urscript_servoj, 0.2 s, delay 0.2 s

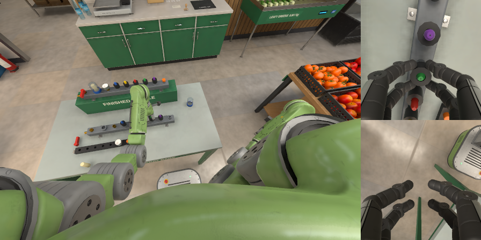R joints 61 -17 57 74 116 152 -60, 268 -531 970, -1 0 -100, -42 91 0, 22, tips 18 -19 146, 18 19 147, -18 19 146, -18 -19 146. L joints -10 21 2 86 125 141 145, 533 116 911, -1 0 -100, -99 -16 1, 12, tips 19 14 146, 18 -14 146, -18 -15 146, -18 15 146. Torso joints 808. Base. Head -10 62. Camera 96 -13 1635, 46 -8 -88, -18 -98 0
servoj([1.0569, -0.2917, 1.0003, 1.2907, 2.0222, 2.6603, -1.0417]) # right
rq_move(210) # right
set_thumb([0.018, -0.019, 0.146]) # right
set_index([0.018, 0.019, 0.147]) # right
set_middle([-0.018, 0.019, 0.146]) # right
set_ring([-0.018, -0.019, 0.146]) # right
servoj([-0.1765, 0.3690, 0.0340, 1.5045, 2.1861, 2.4643, 2.5244]) # left
rq_move(231) # left
set_thumb([0.019, 0.014, 0.146]) # left
set_index([0.018, -0.014, 0.146]) # left
set_middle([-0.018, -0.015, 0.146]) # left
set_ring([-0.018, 0.015, 0.146]) # left
set_torso([0.808])
set_base([0.000, 0.000, 0.0000])
set_head([-0.1793, 1.0795])

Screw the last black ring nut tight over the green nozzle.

servoj([1.0560, -0.2918, 1.0004, 1.2907, 2.0216, 2.6606, -1.0410]) # right
set_middle([-0.018, 0.020, 0.147]) # right
set_ring([-0.018, -0.019, 0.147]) # right
servoj([-0.1758, 0.3675, 0.0159, 1.5010, 2.2310, 2.4031, 2.5681]) # left
rq_move(255) # left
set_thumb([0.018, 0.011, 0.145]) # left
set_index([0.018, -0.009, 0.144]) # left
set_middle([-0.018, -0.010, 0.144]) # left
set_ring([-0.018, 0.011, 0.145]) # left
set_base([0.000, 0.000, -0.0001])
set_head([-0.1808, 1.0784])
